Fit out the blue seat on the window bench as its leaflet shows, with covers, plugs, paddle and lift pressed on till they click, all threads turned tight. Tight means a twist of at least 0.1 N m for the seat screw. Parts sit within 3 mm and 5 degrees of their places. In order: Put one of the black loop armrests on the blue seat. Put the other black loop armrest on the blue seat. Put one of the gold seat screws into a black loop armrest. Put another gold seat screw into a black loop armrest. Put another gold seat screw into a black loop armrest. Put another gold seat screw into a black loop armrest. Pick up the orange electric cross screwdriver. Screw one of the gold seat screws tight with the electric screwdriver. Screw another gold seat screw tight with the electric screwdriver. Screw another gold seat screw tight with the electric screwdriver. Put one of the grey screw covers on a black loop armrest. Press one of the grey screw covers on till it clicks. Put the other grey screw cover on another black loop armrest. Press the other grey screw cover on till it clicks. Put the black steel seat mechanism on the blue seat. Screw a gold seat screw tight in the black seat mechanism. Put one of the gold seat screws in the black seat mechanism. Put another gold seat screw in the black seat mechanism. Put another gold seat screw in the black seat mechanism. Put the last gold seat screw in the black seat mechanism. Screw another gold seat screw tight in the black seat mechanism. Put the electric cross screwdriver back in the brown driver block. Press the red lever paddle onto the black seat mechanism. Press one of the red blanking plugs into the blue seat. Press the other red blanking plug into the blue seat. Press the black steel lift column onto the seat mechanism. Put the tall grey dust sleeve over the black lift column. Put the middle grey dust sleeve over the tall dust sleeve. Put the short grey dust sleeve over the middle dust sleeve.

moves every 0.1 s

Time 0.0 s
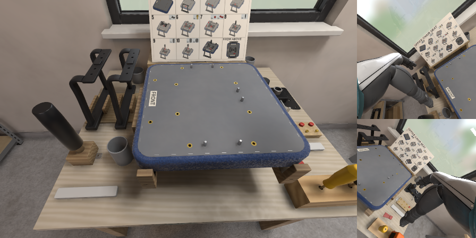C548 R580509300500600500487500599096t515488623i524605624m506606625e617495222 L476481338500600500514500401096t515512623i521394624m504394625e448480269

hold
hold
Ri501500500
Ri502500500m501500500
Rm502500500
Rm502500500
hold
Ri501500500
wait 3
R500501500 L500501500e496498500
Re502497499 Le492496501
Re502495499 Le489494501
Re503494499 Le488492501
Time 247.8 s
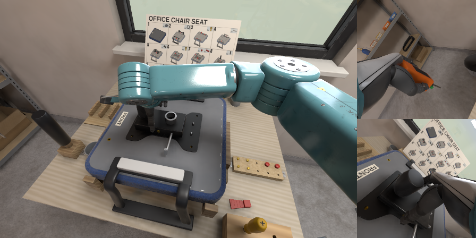C548 R478589340503600500523500597096t515490624i524603625m507603625e545543313 L329584338495600497582502443035t522479624i523428626m507431625e368552256

R500462500e500459501
R500459500e500456499
R500464500e500462497
R500475499e500474497
R500486500e500486498
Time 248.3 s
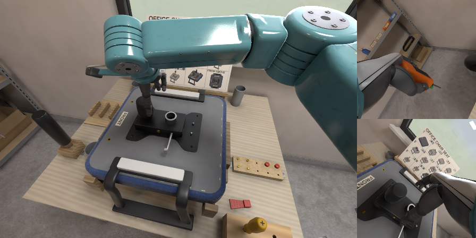C548 R478573340503600500523500597096t515490624i524603625m507603625e545525313 L329584338495600497582502443035t522479624i523428626m507431625e368552256

Re500494499
hold
hold
hold
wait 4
R511507501500497500500t500506501i500498500m500497500
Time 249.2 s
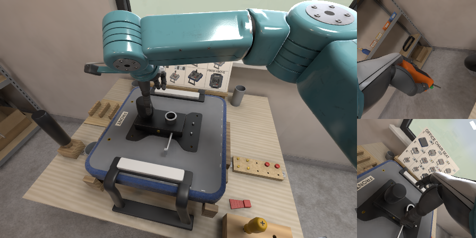C548 R478572340503600500523500597096t515490624i524603625m507603625e544523312 L329584338495600497582502443035t522479624i523428626m507431625e368552256

R523514501500494500500t500511501i500492500m500491500
R537518500500492500500t500513501i500489500m500488500
R545517497500490501500t500511500i500490500m500488500 Lt500458483
R550513495500490501500t500510500i500489500m500488500
R551509494500490500500t500510500i500489500m500488500e561503489
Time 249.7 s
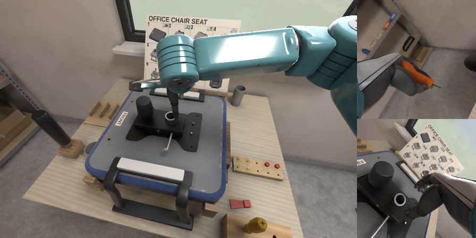C548 R497580339502600501508499600066t515507625i524588626m507587625e568528312 L329584338495600497582502443035t522479624i523428626m507431625e368552256

R552507493499489500500t500510500i500490500m500488500e559503483
R552506492499489500500t500509500i500489500m500488500e560505477
R552507492500490500500t500509500i500488500m500488500e559505471
R551507492500490500500t500509500i500487500m500487500
R550510491499489500500t500510500i500493500m500494500
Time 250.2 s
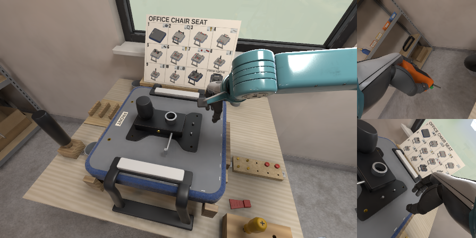C548 R524584335502600501489499599032t515521625i524569626m507568626e599531299 L329584338495600497582502443035t522479624i523428626m507431625e368552256

R549513492499489500500t500504499i500496499
R549518492500490500500t501511497i499492498m500494498
R547521492500490501500t500502500i500497500m500498500
R544526493500489501500t500505499i499498500m500497499
R541531495499489500500t501516495i499493498m499492497
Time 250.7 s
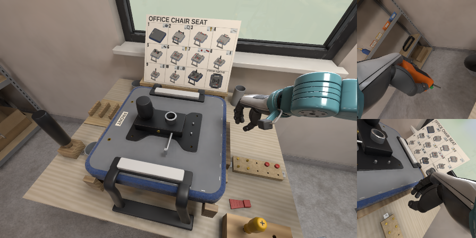C548 R549594330501600501469499595017t516530624i524562625m507562625e621537273 L329584338495600497582502443035t522479624i523428626m507431625e368552256

R537537496499490500500t499500500i500499500m499500500
R533540497500490500500t500505499i500497499m500498499
R528543497500489500500t499492503i501505501m501505502
R524546498500489500500
R520548500500490500500
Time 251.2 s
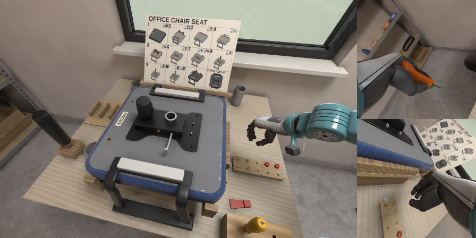C548 R565615328501600500451500587014t515533624i524562625m507562625e626540261 L329584338495600497582502443035t522479624i523428626m507431625e368552256

R517549501500490501500
R512547501500491501500
R508543501500493500500t500499500e492508519
R504532500
R502520501
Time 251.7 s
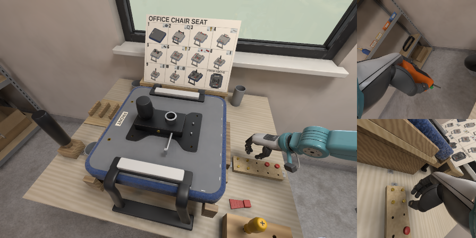C548 R571638329500600500440500580017t515531624i524563625m507563625e623545268 L329584338495600497582502443035t522479624i523428626m507431625e368552255

R501510499500500500500
R500503500
hold
hold
hold
R498505499
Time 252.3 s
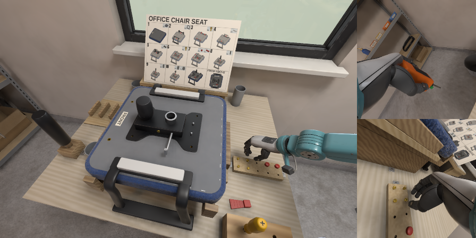C548 R571641329500600500439500580017t515531624i524563625m507563625e622546269 L329584338495600497582502443035t522479624i523428626m507431625e368552256

R497512498
R497516498
R499516499
R500512500
R500509500
